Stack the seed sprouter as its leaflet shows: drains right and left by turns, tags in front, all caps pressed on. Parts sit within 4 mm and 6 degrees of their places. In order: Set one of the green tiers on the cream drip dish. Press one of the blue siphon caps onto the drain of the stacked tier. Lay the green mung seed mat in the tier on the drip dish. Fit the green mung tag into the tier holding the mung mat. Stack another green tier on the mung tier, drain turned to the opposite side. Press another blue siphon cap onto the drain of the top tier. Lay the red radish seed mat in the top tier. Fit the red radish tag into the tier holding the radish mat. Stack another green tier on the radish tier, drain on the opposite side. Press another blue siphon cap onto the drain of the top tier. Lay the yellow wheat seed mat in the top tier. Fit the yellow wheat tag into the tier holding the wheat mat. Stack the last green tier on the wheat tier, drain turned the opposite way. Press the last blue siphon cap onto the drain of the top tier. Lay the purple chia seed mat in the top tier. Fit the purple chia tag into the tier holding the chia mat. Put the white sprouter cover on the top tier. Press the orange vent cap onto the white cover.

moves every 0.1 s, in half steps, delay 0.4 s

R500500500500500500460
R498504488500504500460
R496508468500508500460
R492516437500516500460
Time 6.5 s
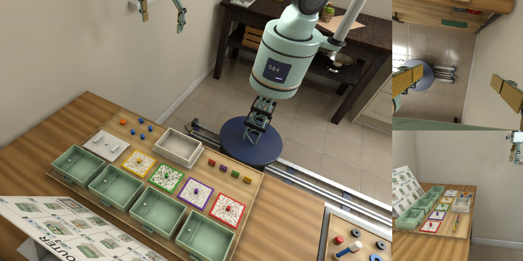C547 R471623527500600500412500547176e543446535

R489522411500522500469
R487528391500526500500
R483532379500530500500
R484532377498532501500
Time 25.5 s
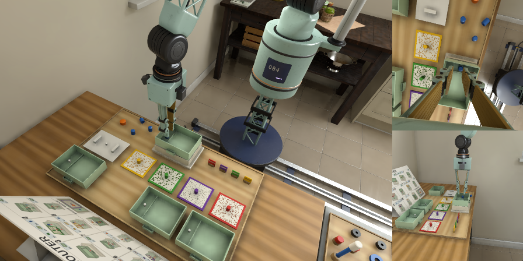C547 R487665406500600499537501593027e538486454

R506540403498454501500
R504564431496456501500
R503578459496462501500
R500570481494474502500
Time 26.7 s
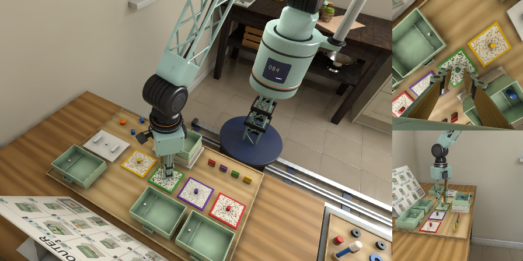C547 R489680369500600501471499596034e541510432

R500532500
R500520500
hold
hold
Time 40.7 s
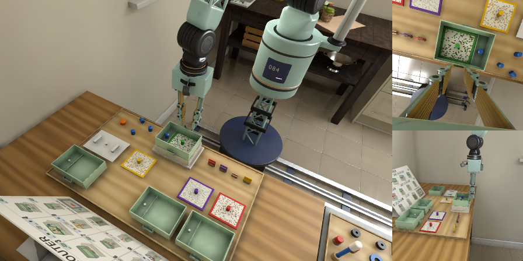C547 R507665418499600499407500536038e545476457

R475520394502456499540
R472526385500454500540
R471524381498452501540
R471524381496452501531
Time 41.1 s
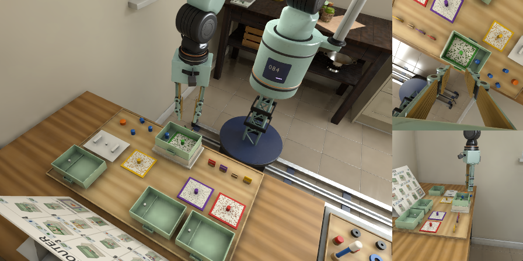C547 R505653411499600499400500509050e550470459

R470526379496452501500
R471526381494452502500
R470526379494452502500
R471526381494454502500
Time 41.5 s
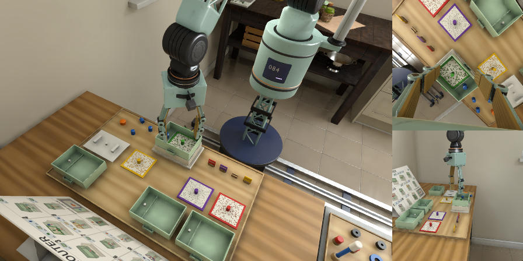C547 R499657388501600502403501475107e548484446

R471526381494454502500
R472528385495454504500
R475528401493460504500
R480528422492466503500
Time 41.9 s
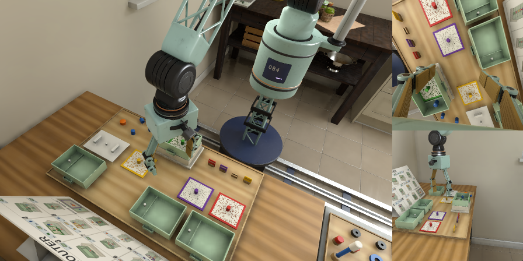C547 R493662363502600502418503443123e547502432

R487534454492476503500
R492540477495484504500
R497528492495492504500
hold
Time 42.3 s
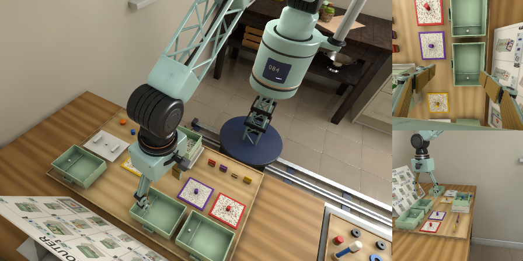C547 R487667340502600503441503419123e545524421

hold
hold
R500512500
R498522501
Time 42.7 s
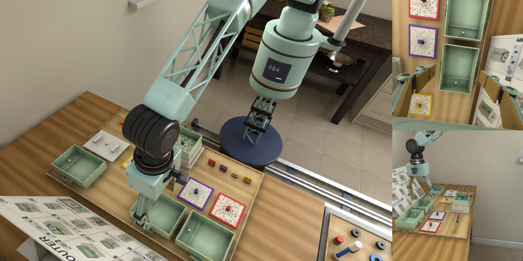C547 R485674333500600502453502412123e545533417

R498532501
R500532500
R500530500
R499526498
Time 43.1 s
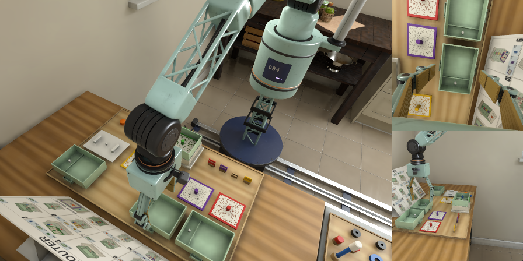C547 R485675333500600500453500412123e545533418

R500516500
hold
hold
R500500500500500500473
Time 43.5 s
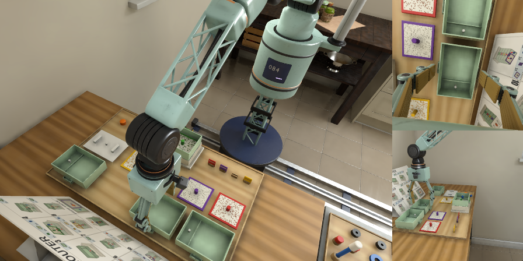C547 R485681333500600500453500412123e544537417

hold
R500500500
hold
hold
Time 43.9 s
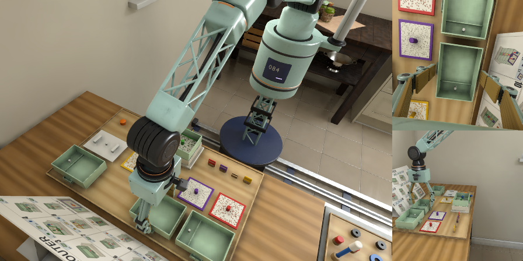C547 R485683333500600500453500412123e544538416

hold
hold
hold
R500484500500508500500
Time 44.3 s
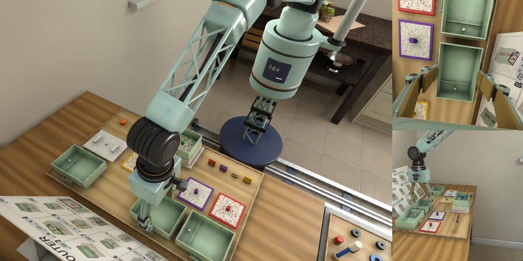C547 R485683333500600500453500412104e544538416

R500466500500520500500
R500442500500540500500
R501428502500556500500
R501424510499568498500
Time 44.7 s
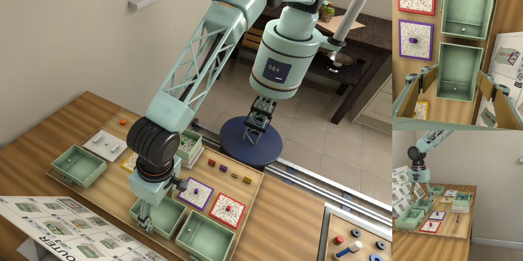C547 R485683333500600500453500412104e544538416

R503426516499572498500
R505436528501572497500
R506444538504572499500
R509456552504574499500
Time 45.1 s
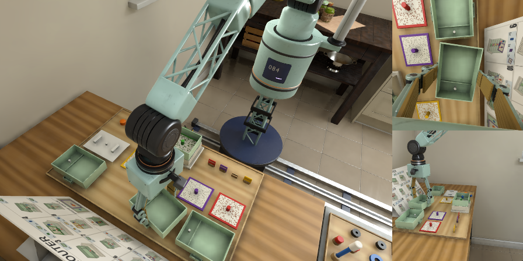C547 R485673334499600500430499428104e545530418

R512466561501574497500
R516474573501574497500
R517480581503574497500
R516484585503574497500
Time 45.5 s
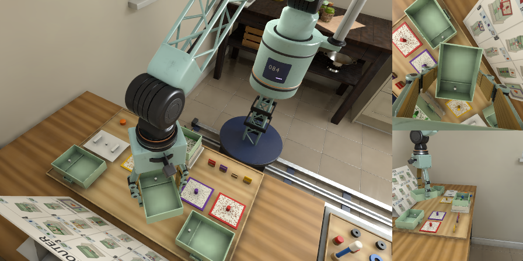C547 R486660338499600499405499468104e547516424

R514486586503574497500
R516486585503574497500
R517486587503574497500
R517486587504572499500
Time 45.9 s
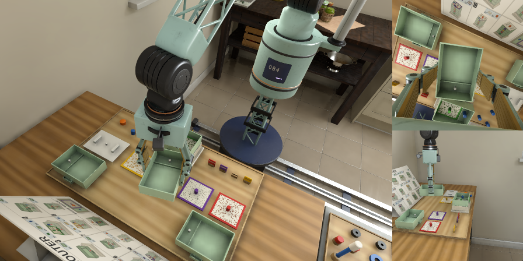C547 R489653354499600498405500530104e548500432

R516486585504572499500
R516486585505574496500
R515488583503574497500
R515496577503574497500
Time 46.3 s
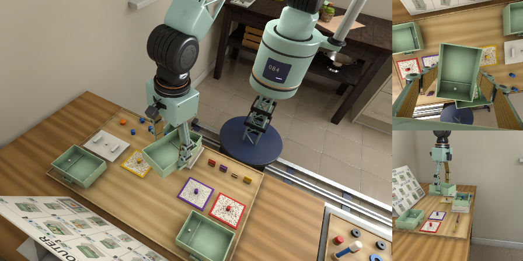C547 R493650372499600498435501576104e549487442

R512508568504574499500
R508528548504570499500
R506540530503562497500
R503544514502546499500
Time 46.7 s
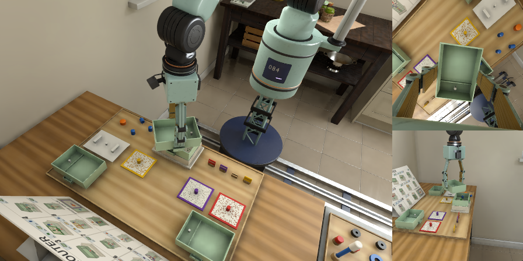C547 R496648388499600499478501598104e550476452

R500538506502528499500
R501520502500512500500
hold
hold
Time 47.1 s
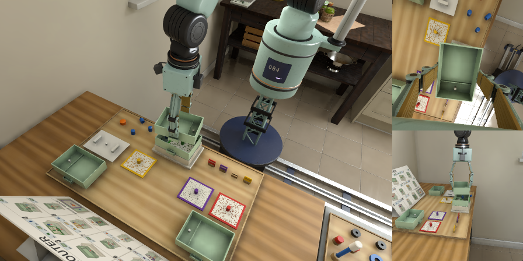C547 R498652402500600499536501593104e548475455

hold
R499510498
R497516499
R497520499
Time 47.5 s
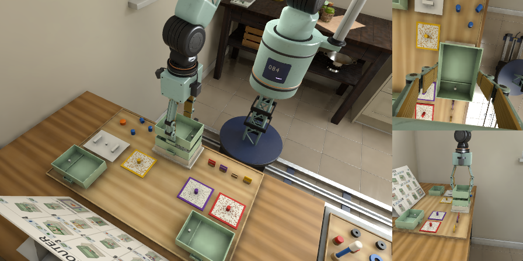C547 R498657402500600500548500588104e547478453

R500518500
R500516500
R500514500
R500508500
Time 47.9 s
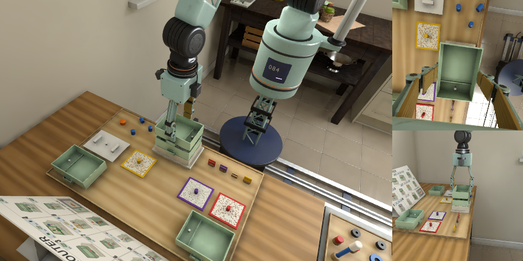C547 R498659402500600500548500588104e546479453

R500502500
hold
hold
R500500500500500500514
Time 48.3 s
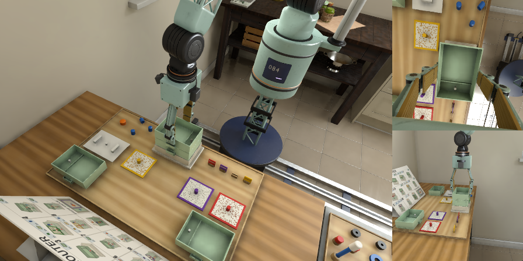C547 R498663402500600500547500588104e545482451

hold
hold
hold
hold
hold
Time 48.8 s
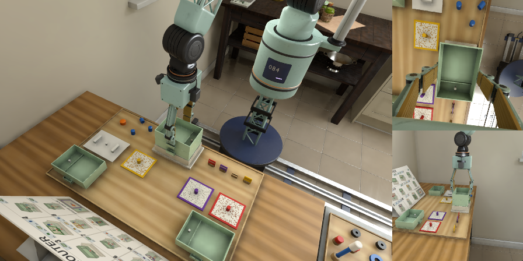C547 R498663402500600500547500588104e545482451

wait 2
R500484500
R498466501
R490448508
R479446518
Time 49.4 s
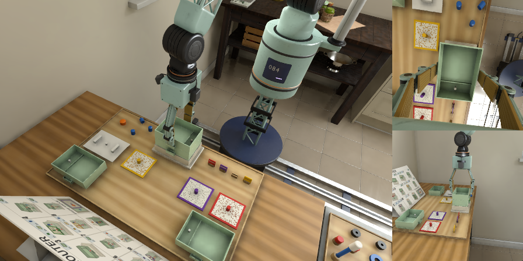C547 R498663402500600500547500588118e545482451

R459458535
R439478550502500499460
R422498562502500499460
R413508569500500500460
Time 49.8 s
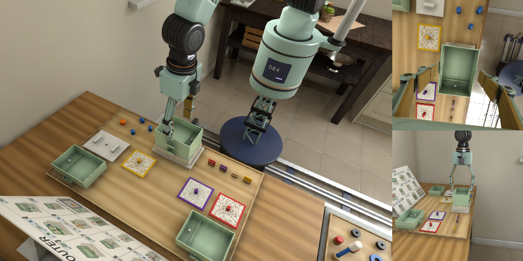C547 R497655403500600499547501588118e546478454

R416520570500500500460
R420538565501500502460
R437566551501500502460
R457586535501500504460
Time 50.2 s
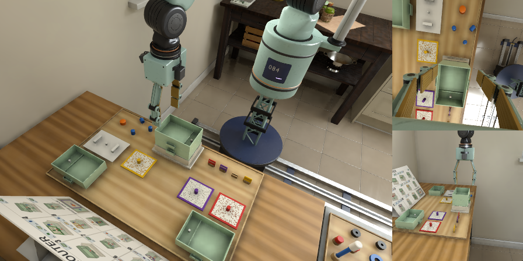C547 R483651414500600500547500588104e541475463

R479596518
R493592504
R500572500
R501552497
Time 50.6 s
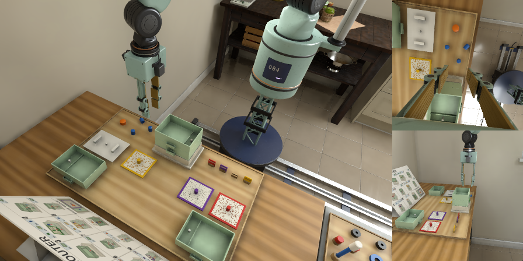C547 R469659426501600499547500588053e528482470

R501524497
hold
hold
hold
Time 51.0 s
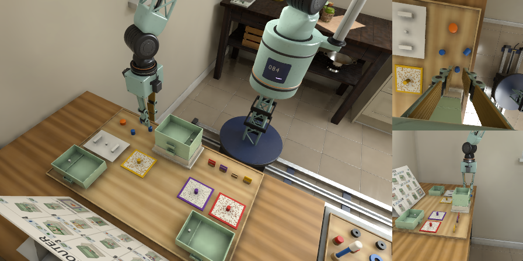C547 R466679428501600500547500588028e520495466

hold
R500514500
R500526500
R500532500
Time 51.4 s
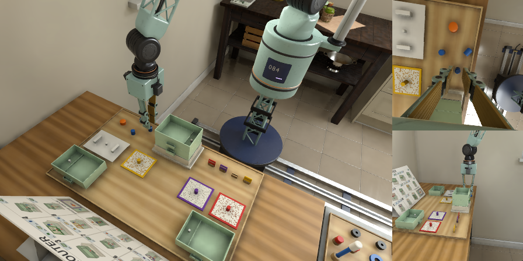C547 R466680428500600500547500588028e519497465

R500526500
R500516500
R500508500
hold
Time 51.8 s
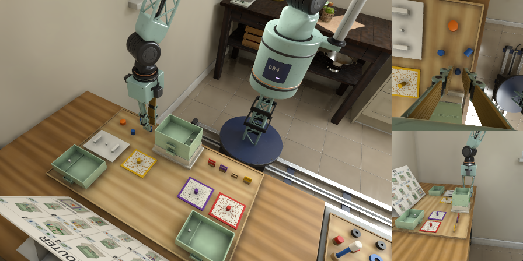C547 R466684428500600500547500588028e518499464

R500498500500500500472
hold
R500500500
hold
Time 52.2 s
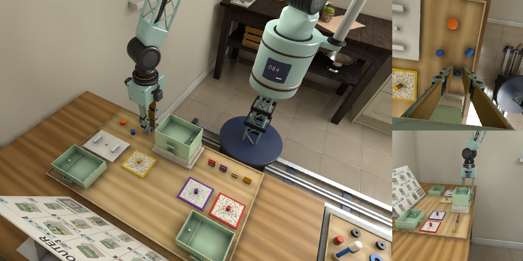C547 R466687428500600500547500588028e517502464

hold
hold
R500482500
R500458500
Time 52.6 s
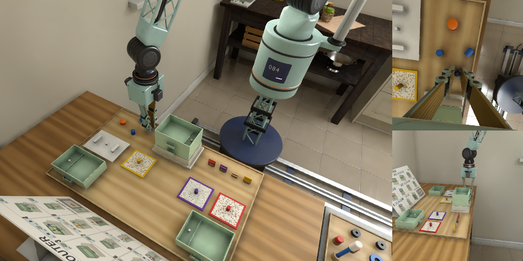C547 R466687428500600500547500588017e517502464

R500426500
R502408499
R508390497
R514386491
R533400474
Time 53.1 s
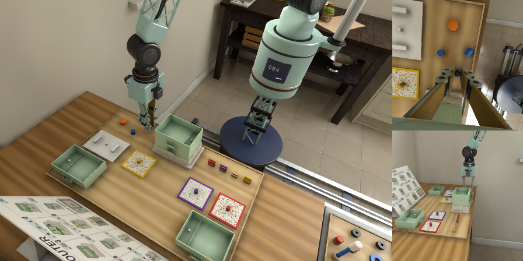C547 R466683428499600500547501588017e518499465

R556422458
R577452440
R593476431
R600492427
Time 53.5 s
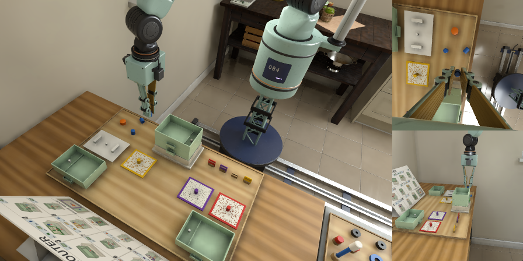C547 R467661427499600499547501588017e527483470

R600496427
R597498430
R590504434
R571524449
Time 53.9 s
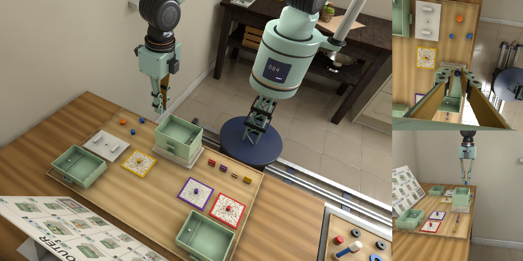C547 R482649416499600500547501588017e541474465

R551544464
R525556481
R508548493
R500528500
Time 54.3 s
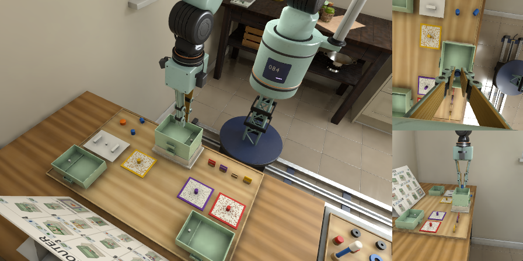C547 R500648403498600501547500588017e553472455

R500510500
hold
hold
R498508501
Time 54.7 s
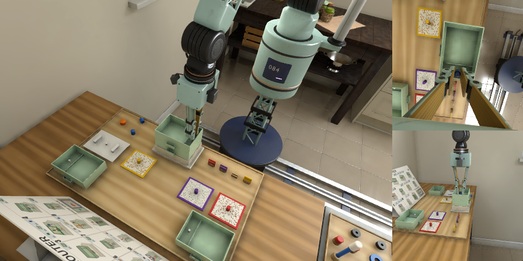C547 R510658396500600501547500588017e554477448

R498514501
R497516499
R500514500
R500514500
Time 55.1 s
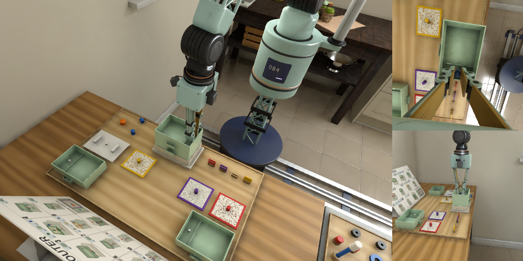C547 R510660396500600500547500588017e553478448

R500514500
R500514500
R500514500
R500522500
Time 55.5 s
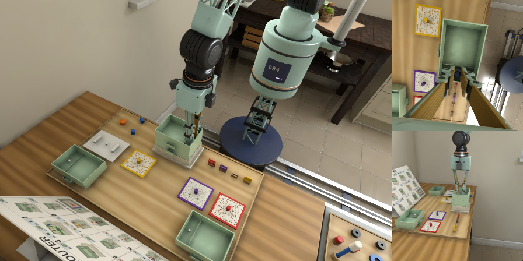C547 R510662396500600500547500588017e552480447

R500526500
R500526500
R500522500
R500512500
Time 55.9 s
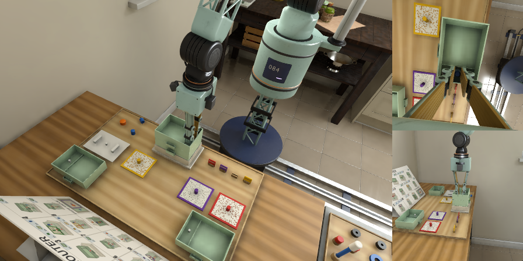C547 R510664396500600500547500588017e551481446

R500502500
R500496500
R500492500
hold
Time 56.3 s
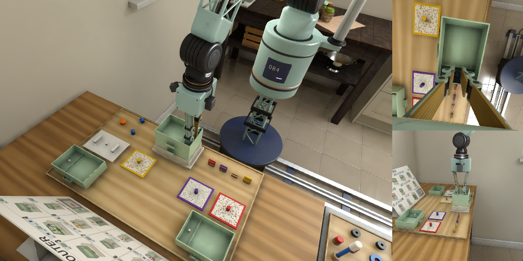C547 R510665396500600500547500588017e551482446

hold
hold
R500498500
hold
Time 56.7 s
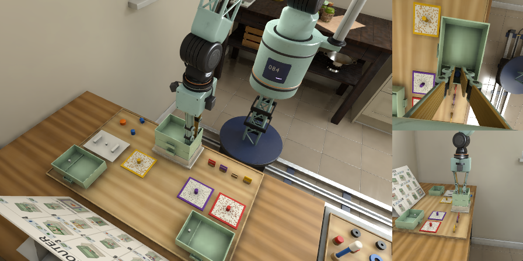C547 R510664396500600500547500588017e551481446

hold
R500504500
R500506500500502500510
R500506500
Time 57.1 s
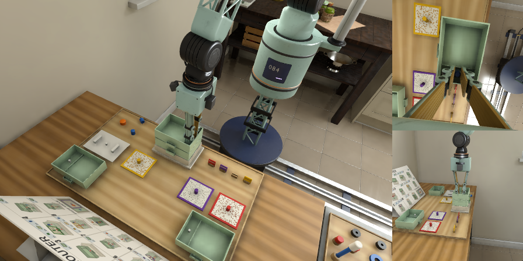C547 R510664396500600500547500588017e551481446

R500502500500500500500
hold
hold
R500500500
